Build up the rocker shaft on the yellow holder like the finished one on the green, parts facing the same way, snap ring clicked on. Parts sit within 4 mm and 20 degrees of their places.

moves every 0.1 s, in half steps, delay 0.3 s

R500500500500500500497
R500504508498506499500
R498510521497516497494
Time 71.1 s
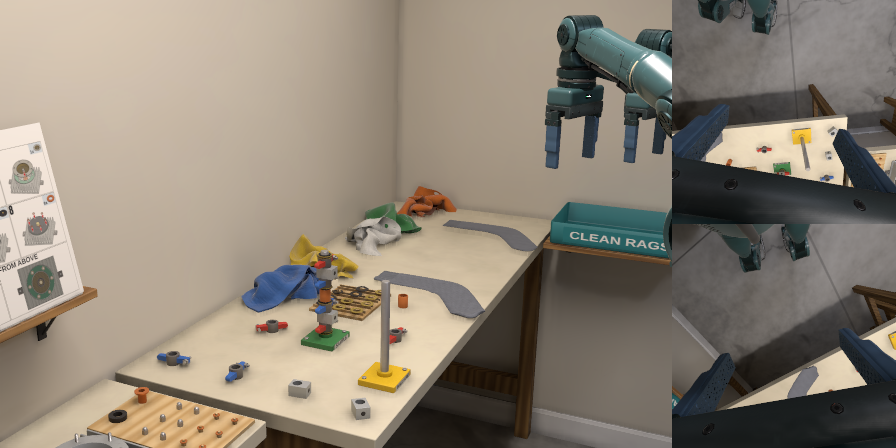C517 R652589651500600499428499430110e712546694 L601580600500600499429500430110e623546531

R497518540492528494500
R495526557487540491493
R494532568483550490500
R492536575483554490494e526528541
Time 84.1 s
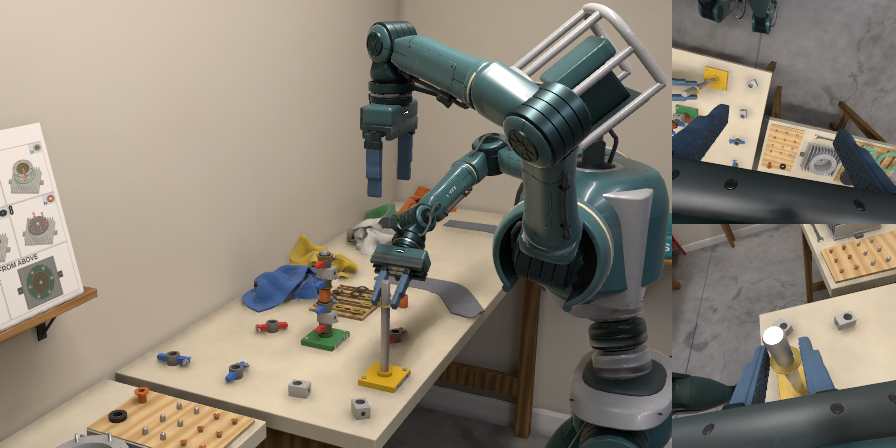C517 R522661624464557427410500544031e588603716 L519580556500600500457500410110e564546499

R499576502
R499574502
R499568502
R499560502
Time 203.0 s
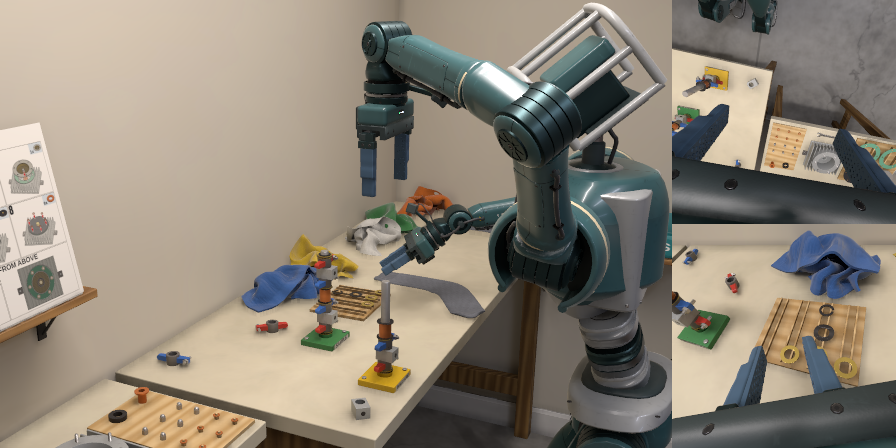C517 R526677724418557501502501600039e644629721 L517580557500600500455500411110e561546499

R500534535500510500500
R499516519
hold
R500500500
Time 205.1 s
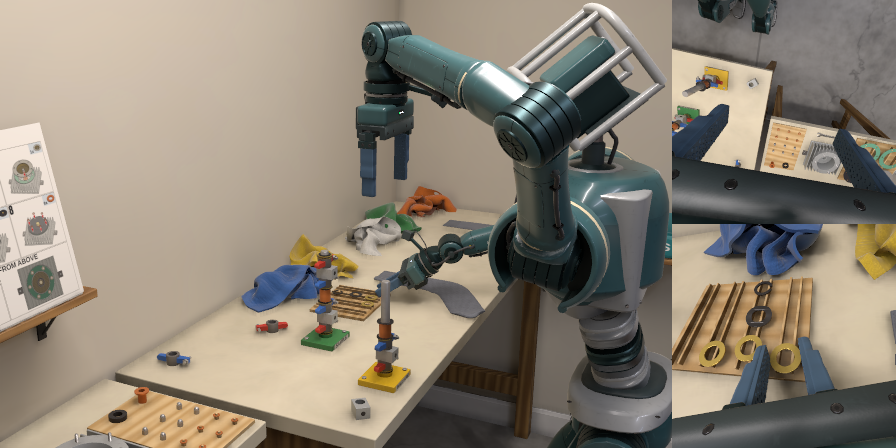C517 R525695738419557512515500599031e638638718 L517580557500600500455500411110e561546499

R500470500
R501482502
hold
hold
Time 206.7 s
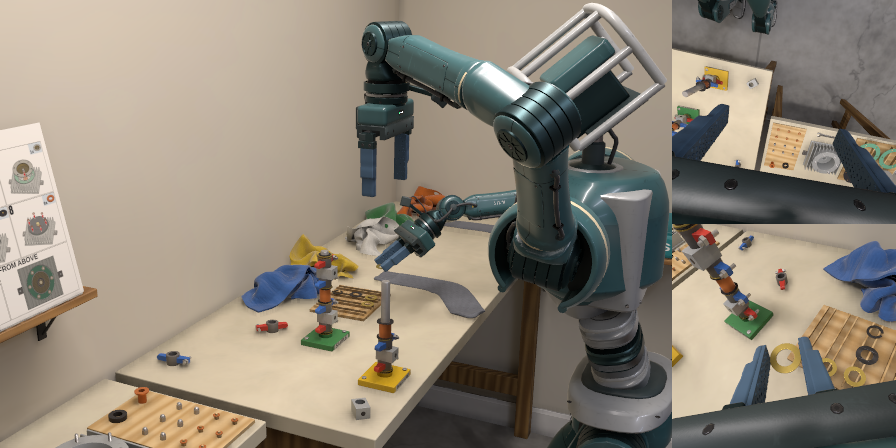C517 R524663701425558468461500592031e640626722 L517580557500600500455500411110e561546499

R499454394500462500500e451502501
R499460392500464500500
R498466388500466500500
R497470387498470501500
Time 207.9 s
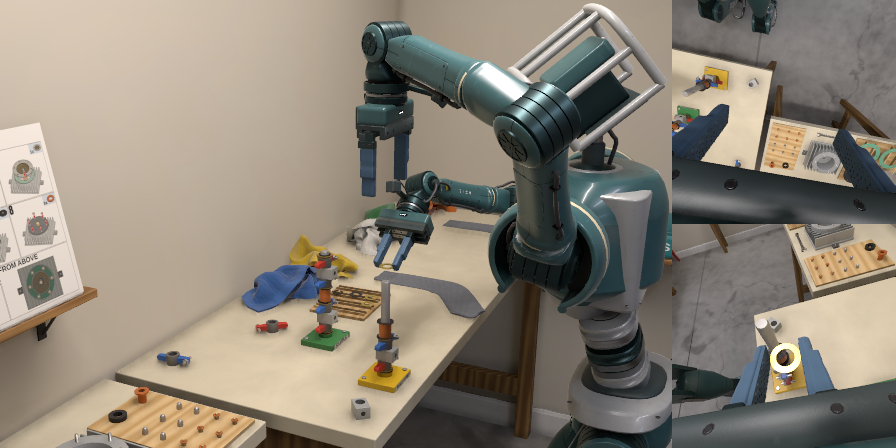C517 R523642636462558428411500546031e604631716 L517580557500600500455500411110e561546499

hold
R500500500
hold
R500500494
R497500482
R496502470
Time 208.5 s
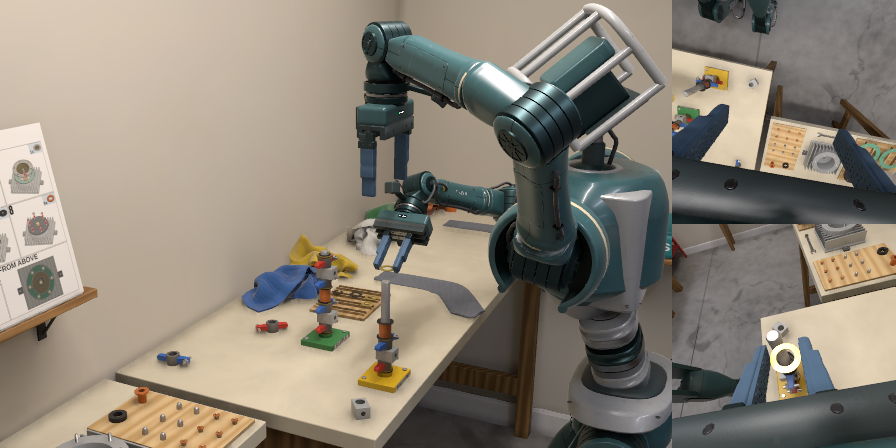C517 R523642634463558427411500545031e602631715 L517580557500600500455500411110e561546499

R495504460
R496504462
R496502472
R498504484
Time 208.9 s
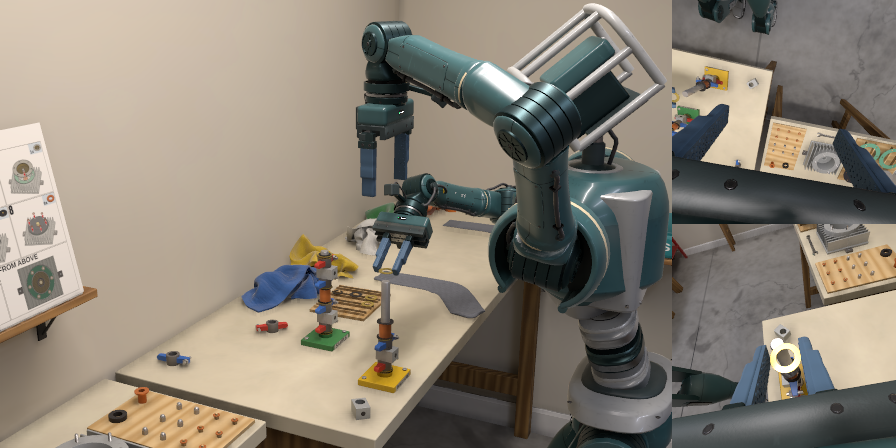C517 R522642628463558427411500545031e598632713 L517580557500600500455500411110e561546499

R500510494
R499516498
R500518500
R500512500
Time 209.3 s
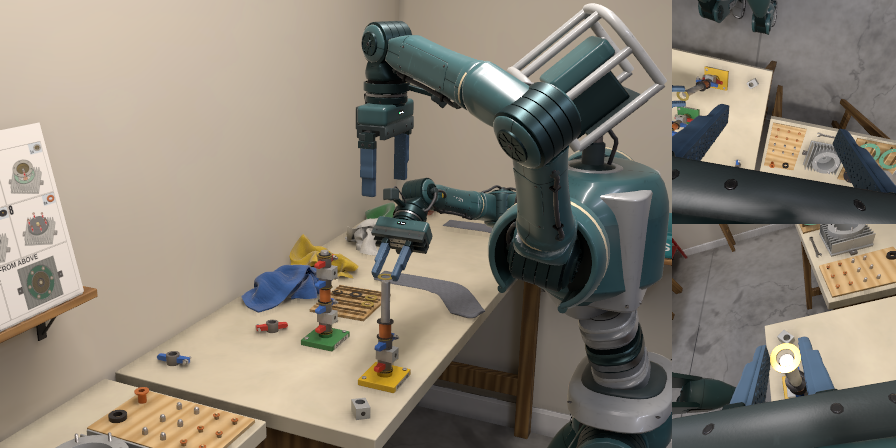C517 R522644624463558427411500545031e596633711 L517580557500600500455500411110e561546499

hold
hold
hold
R500516500
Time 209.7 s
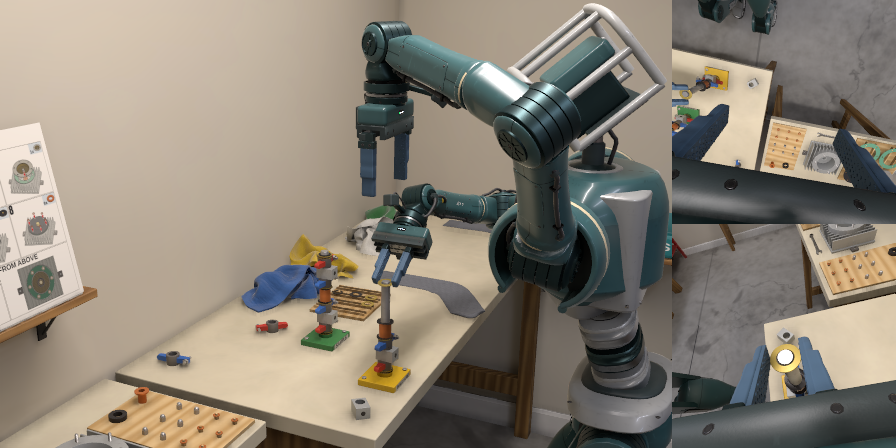C517 R522646624463558427411500545031e596634711 L517580557500600500455500411110e561546499

R500532500
R498552501
R498560501
R500560500
R500550500
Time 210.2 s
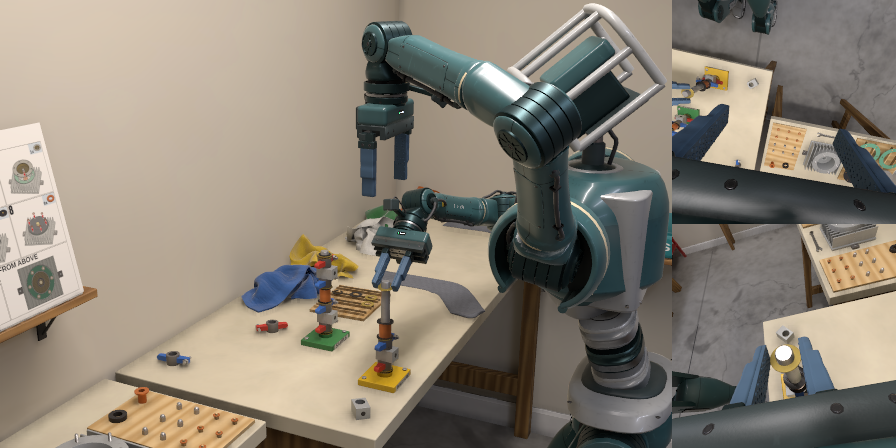C517 R522650624463557427411500545031e598637711 L517580557500600500455500411110e561546499

R500536500
R500526500500500500512
hold
R500504500
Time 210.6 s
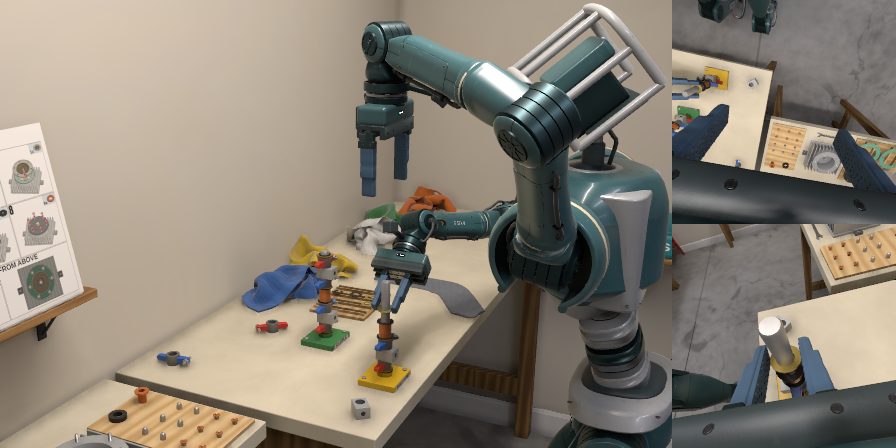C517 R522662624463557427411500545031e600642709 L517580557500600500455500411110e561546499

hold
hold
hold
hold
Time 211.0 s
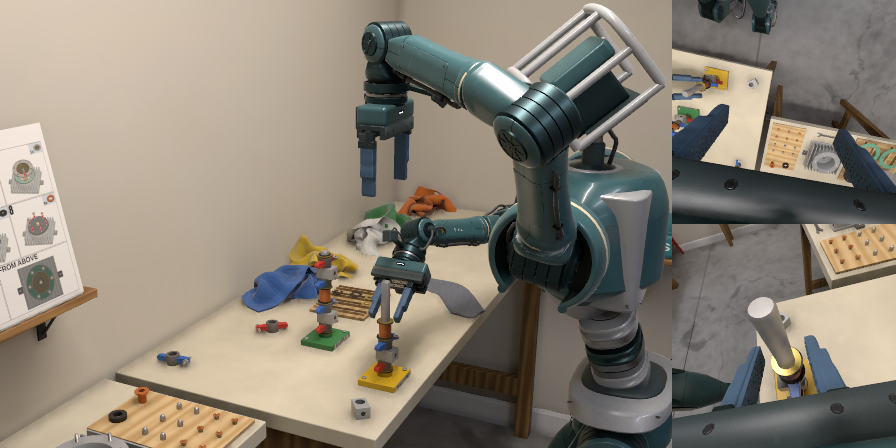C517 R522664624463557427411500545043e601642709 L517580557500600500455500411110e561546499

R506488515
R515476531
R526462549500504500500
R534452561500508500500
R540444570500516500500e571454545
R544440575500526500500
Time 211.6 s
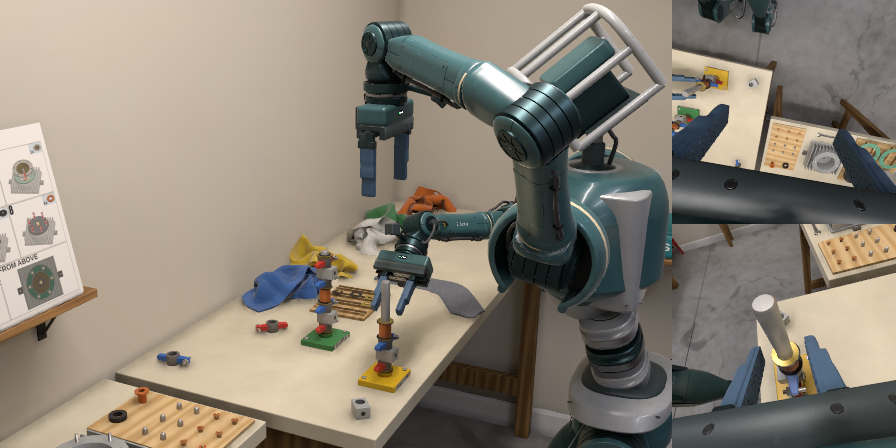C517 R525660630462557427411500546043e605639713 L517580557500600500455500411110e561546499

R546440574500532500500
R548442574500532500500
R546442574498532501500
R546444574498532501500
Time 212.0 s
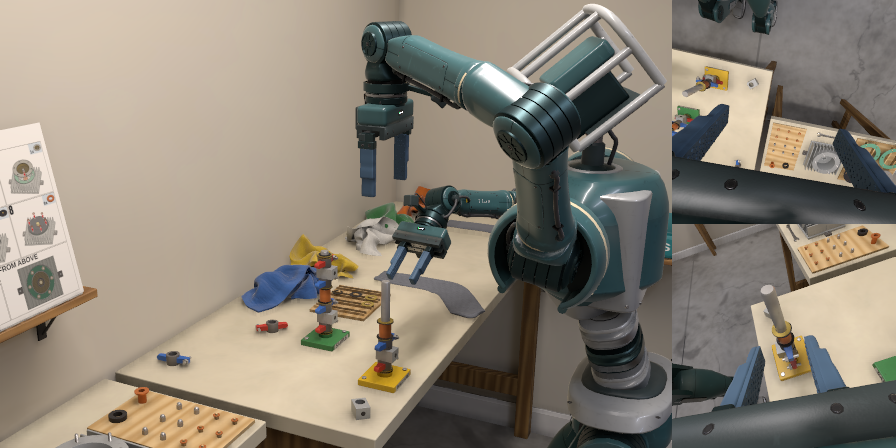C517 R534647645450558435420500560043e622629721 L517580557500600500455500411110e561546499

R548446574500532500500
R548448576500530500500
R549452580500528500500
R552458583499528498500
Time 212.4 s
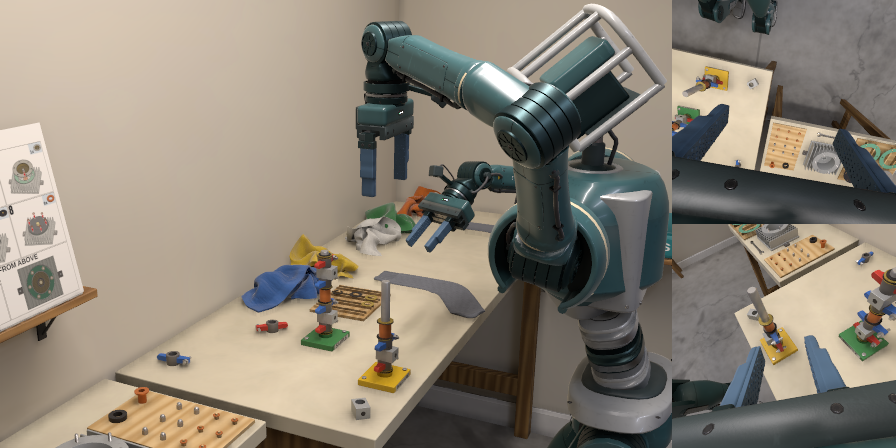C517 R544635661436557449437500578043e644616724 L517580557500600500455500411110e561546499

R552464583500528500500
R553468585500526500500
R553474585500524500500e586446436
R556478588500522500500e575464435
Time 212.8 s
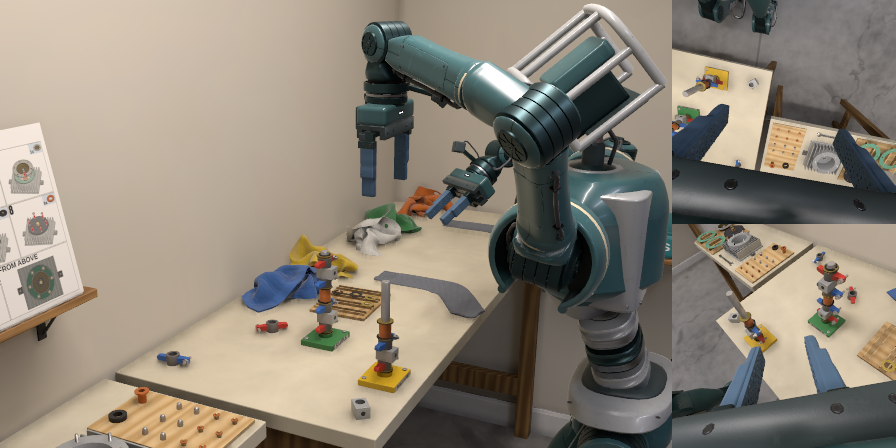C517 R555626678427557463455500589043e668599716 L517580557500600500455500411110e561546499

R553482585500520500500e561482443
R549486578500518500500
R537490556500514500500
R523494537500508500500
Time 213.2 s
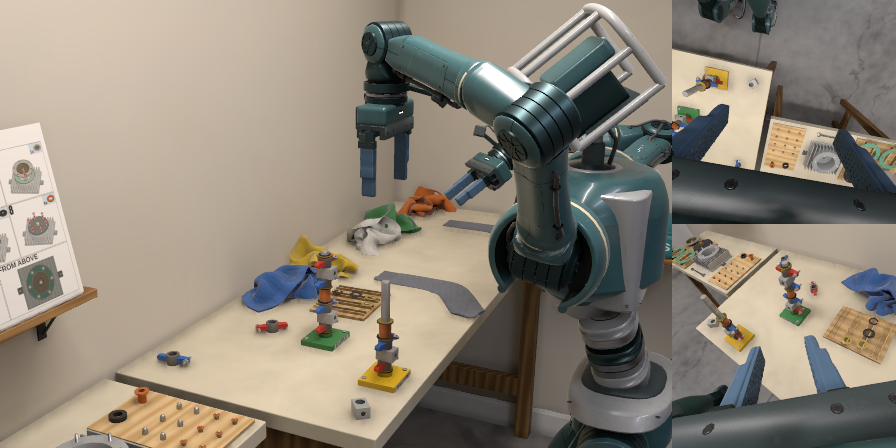C517 R566621696422557476470500596043e684591703 L517580557500600500455500411110e561546499

R511498518499504498500
hold
hold
hold
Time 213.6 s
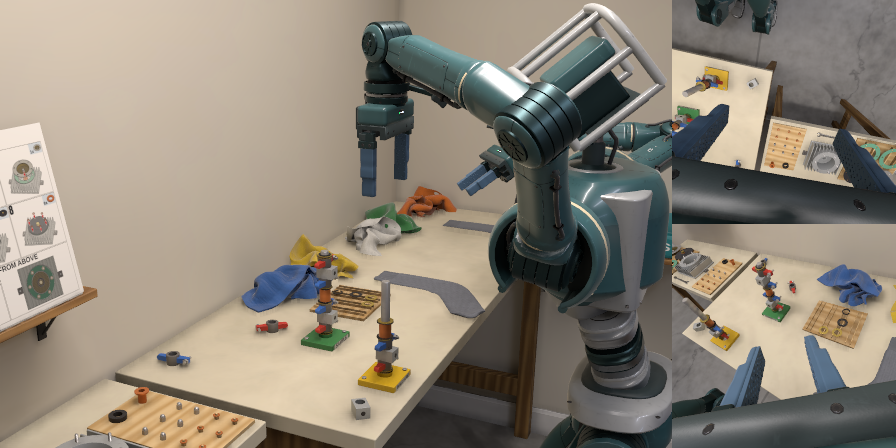C517 R572619705420557481477500597043e688590698 L517580557500600500455500411110e561546499

B501499498
B505494490
B510486479
B514479469
R500504506 B518473460
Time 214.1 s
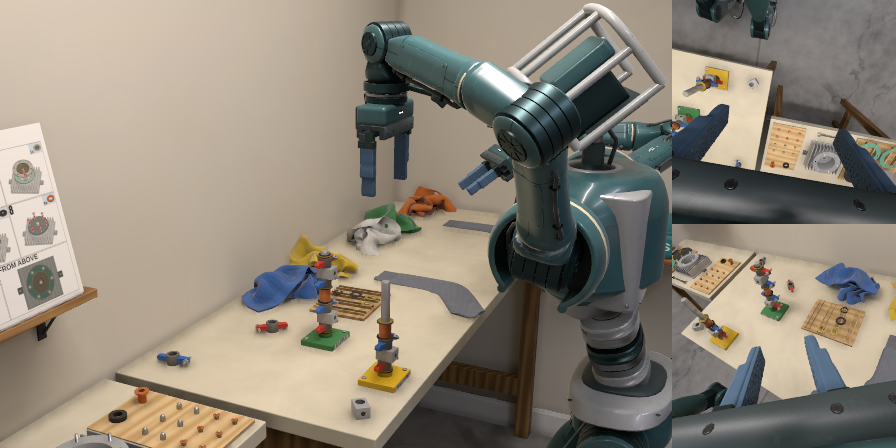C517 R573619706420558482479500598043e689590698 L517580558500600500454500411110e560546500

B521468453
B523465448
B524464446
B524465447
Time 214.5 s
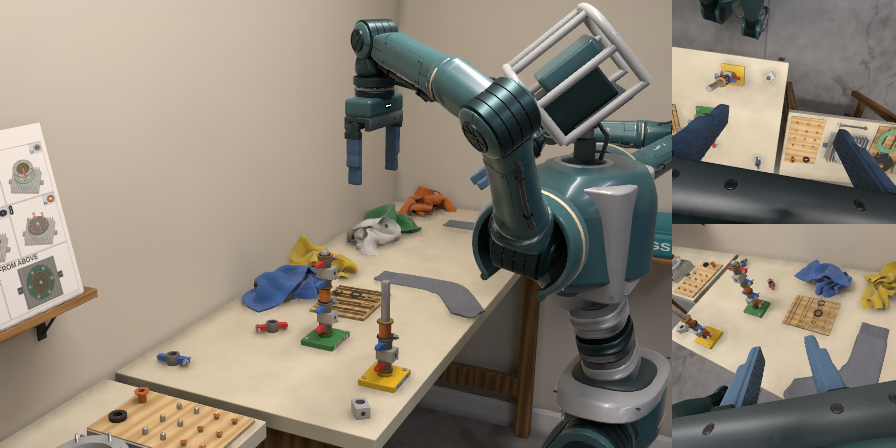C517 R584619723419558491490500599043e699590702 L512580582500600500444500417110e549546520

B523466449
B520470455
B517475462
B513481471
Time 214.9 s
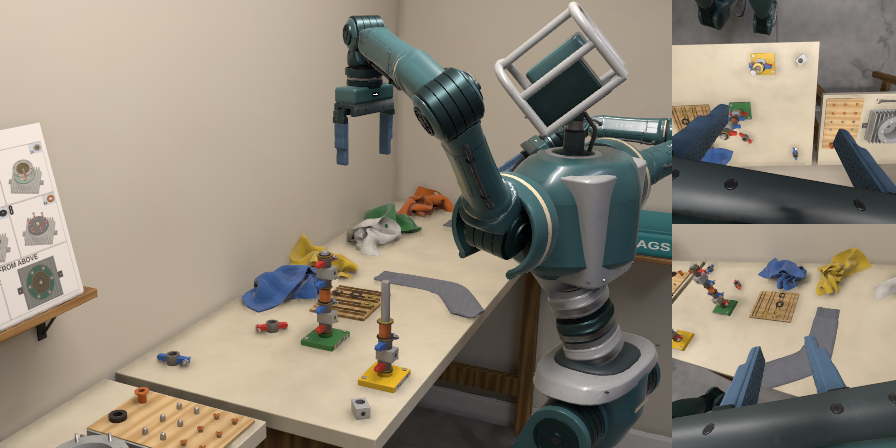C517 R604620745418558504505500600043e714590706 L511580617500600499432500426110e537546549

B508488481
B503495492
hold
hold
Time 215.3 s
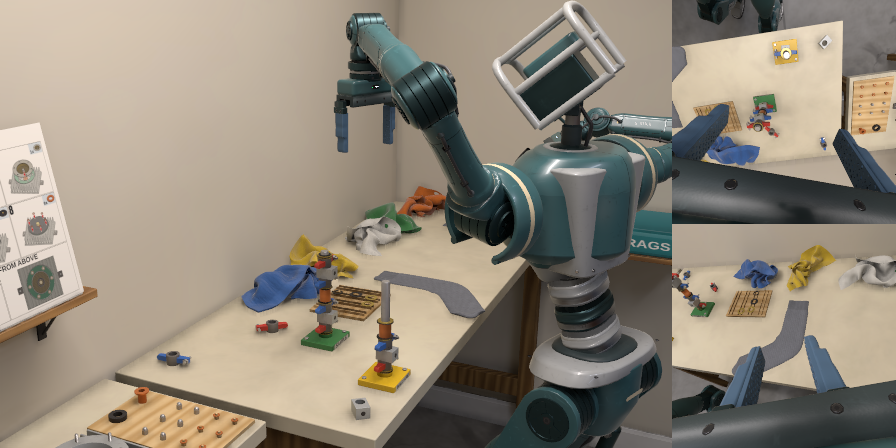C517 R617620756419557511514501599043e723590707 L512580637500600499426500433110e532546567

hold
hold
hold
hold
